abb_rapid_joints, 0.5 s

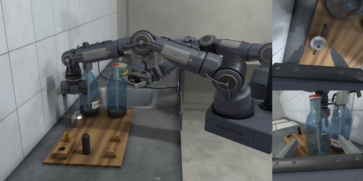R joints -1 89 35 56 49 47 53, 573 238 155, -2 100 -4, 100 2 0, 110. L joints 20 66 -34 30 15 77 -69, 607 516 100, 0 0 -100, -57 -82 0, 72. Torso joints 582. Base. Camera -421 1163 587, 67 -67 -33, -71 -71 0
T_ROB_R: MoveAbsJ [-1.0,88.7,34.6,55.7,48.6,46.9,53.1], vmax, fine, tool0;
T_ROB_R: g_MoveTo 110.0;
T_ROB_L: MoveAbsJ [19.6,66.1,-34.4,29.6,14.7,77.2,-68.8], vmax, fine, tool0;
T_ROB_L: g_MoveTo 71.6;
Set_torso [581.7];
Set_base [0.0,0.0,0.0];

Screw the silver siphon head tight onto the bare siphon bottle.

T_ROB_L: MoveAbsJ [20.8,70.1,-33.3,31.1,14.7,71.5,-68.8], vmax, fine, tool0;
